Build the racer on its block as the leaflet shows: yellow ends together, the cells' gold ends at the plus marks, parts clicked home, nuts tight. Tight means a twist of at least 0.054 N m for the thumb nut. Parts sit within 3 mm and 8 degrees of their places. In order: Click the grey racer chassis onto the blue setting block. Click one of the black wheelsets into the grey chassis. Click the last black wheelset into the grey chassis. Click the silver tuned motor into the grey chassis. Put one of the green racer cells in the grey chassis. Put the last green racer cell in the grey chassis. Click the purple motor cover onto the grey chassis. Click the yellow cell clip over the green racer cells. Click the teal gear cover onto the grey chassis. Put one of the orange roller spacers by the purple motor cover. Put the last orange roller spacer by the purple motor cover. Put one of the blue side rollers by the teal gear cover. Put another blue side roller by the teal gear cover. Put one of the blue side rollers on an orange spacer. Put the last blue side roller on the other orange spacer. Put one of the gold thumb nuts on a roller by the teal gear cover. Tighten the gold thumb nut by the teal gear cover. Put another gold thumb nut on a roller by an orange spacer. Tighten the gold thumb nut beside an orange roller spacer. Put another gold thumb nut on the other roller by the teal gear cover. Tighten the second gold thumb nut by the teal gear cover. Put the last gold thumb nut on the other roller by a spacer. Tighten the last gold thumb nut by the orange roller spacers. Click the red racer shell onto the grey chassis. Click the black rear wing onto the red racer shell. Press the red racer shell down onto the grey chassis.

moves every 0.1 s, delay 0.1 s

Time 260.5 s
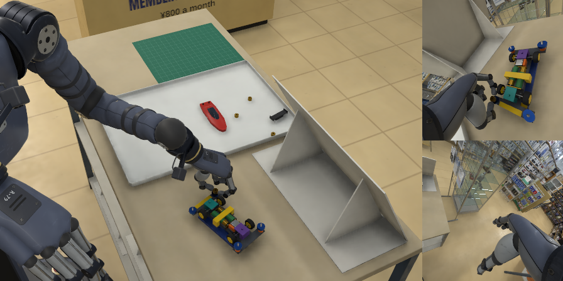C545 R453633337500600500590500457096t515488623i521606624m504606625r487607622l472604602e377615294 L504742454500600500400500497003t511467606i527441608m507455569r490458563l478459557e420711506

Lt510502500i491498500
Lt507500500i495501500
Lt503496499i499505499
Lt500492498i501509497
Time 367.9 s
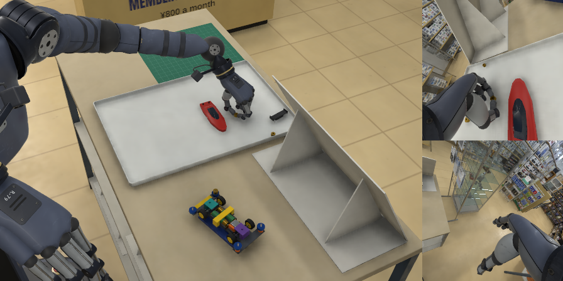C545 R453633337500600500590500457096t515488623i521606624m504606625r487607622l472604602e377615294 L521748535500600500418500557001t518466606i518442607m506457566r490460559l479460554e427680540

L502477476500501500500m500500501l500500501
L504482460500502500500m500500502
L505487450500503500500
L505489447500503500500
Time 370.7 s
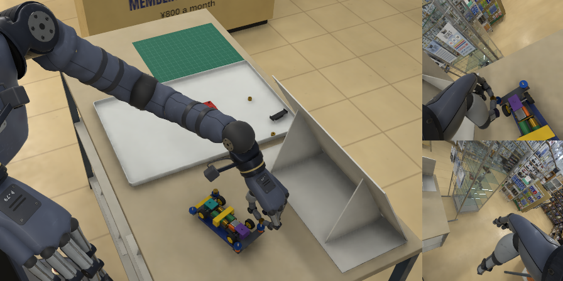C545 R453633337500600500590500457096t515488623i521606624m504606625r487607622l472604602e377615294 L531737426500600500431500572002t518466606i518442608m506456567r490458560l479460554e457696498

L500504500
hold
hold
hold
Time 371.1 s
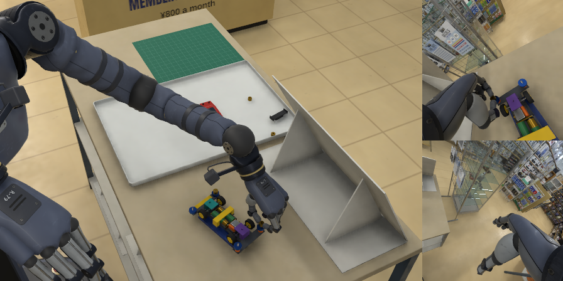C545 R453633337500600500590500457096t515488623i521606624m504606625r487607622l472604602e377615294 L531738426500600500431500572002t518466606i518442608m506456567r490458560l479460554e457697497

L499501500
L500503500500501500500t500499500i501503499
L500502500500505500500
L500501500500509500500
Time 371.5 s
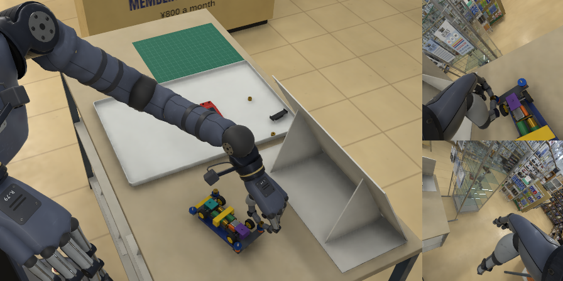C545 R453633337500600500590500457096t515488623i521606624m504606625r487607622l472604602e377615294 L531739426500600500432500573002t518466606i519442607m506456567r490458560l479460554e457696498

L500501500500515500500
L500500499500520500500m500500499
L500500499500518500500t500498499i500504498r499500499l500500499
L500501500500514500500t500497499m500500498
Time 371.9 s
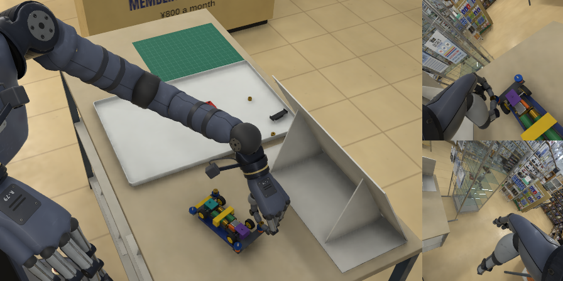C545 R453633337500600500590500457096t515488623i521606624m504606625r487607622l472604602e377615294 L531739425500600500451500587002t518466606i519442608m506456567r490458560l479460554e460693498

L500501500500508500500t500496499r500499498
Li501505498l500499499
Lt500496498m500499498r500499498l500499498
Lt501495498i501506498
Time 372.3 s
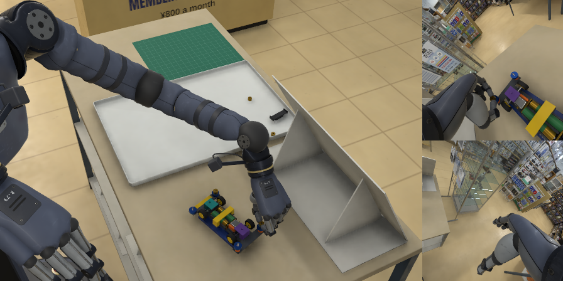C545 R453633337500600500590500457096t515488623i521606624m504606625r487607622l472604602e377615294 L531739425500600500460500592002t518466606i519443607m506455564r490457557l478459552e461692497

Lt501493497i501506497m500500501r500500501l500500501
L499500500t500499499i500498499m500501503r500501502l500501502
Lt500503500i500495500m500501504r500501503l500501503
Lm500500503r500500503
Lt501502500m500500503l501500502
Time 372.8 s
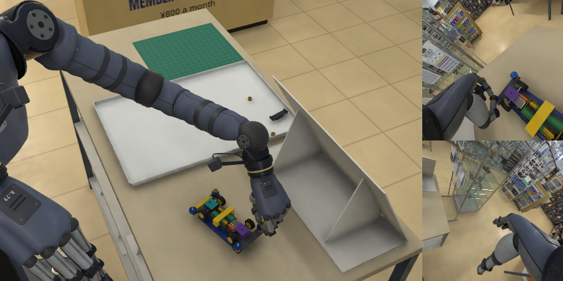C545 R453633337500600500590500457096t515488623i521606624m504606625r487607622l472604602e377615294 L531739425500600500460500591005t518467606i518439607m506456567r490458560l478460554e461693497

Li499499500r500500502l501500502
Lm500500502
Lt501499500i500502500r500500502
Lt500495499i501506498m500500502l500500501
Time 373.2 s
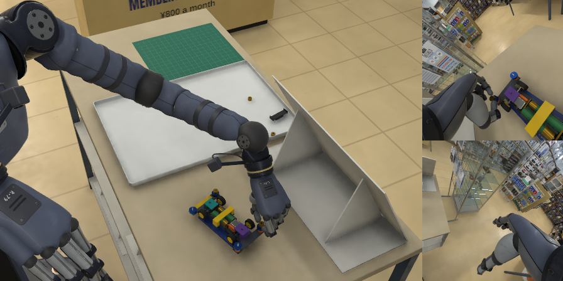C545 R453633337500600500590500457096t515488623i521606624m504606625r487607622l472604602e377615294 L531739425500600500460500591006t519468606i518438607m506456570r490458562l479460556e461693497

Lt500491498i501510497r500500501
Lt499491498i502510497l500500501
Lt498493497
Lt498492497r500500501
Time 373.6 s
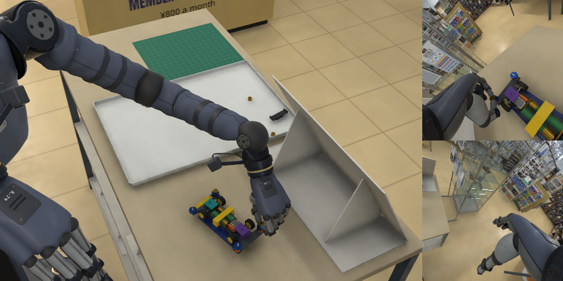C545 R453633337500600500590500457096t515488623i521606624m504606625r487607622l472604602e377614294 L531739425500600500460500591001t518466607i519442608m506456572r490458563l478460557e461693497

hold
Lt499492496i502508496
Lt498491496i502509496m500500501
Li502509496
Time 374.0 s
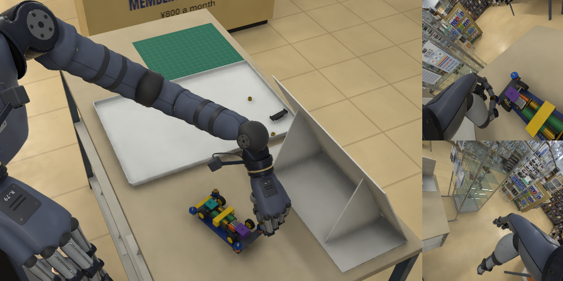C545 R453633337500600500590500457096t515488623i521606624m504606625r487607622l472604602e377615294 L531739425500600500459500591001t515465607i521443608m506456572r490458564l478460558e461693497

Lt499490496
Li500509496
Lt498499500i502502500
Lt497501500i503499500l500500501
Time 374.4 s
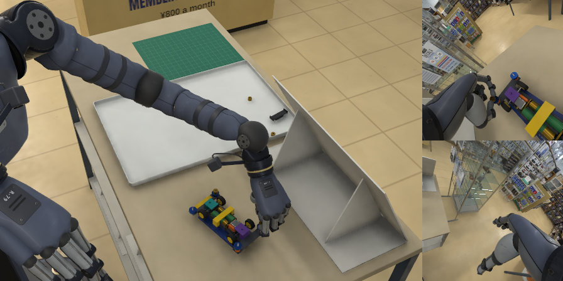C545 R453633337500600500590500457096t515488623i521606624m504606625r487607622l472604602e377615294 L531739425500600500460500591000t510463606i526445607m506456573r490458564l478460558e461693497

Lt497503500i503497500
Lt499503500i502496500
Lt503503500i498496500
Lt508503500i493495500
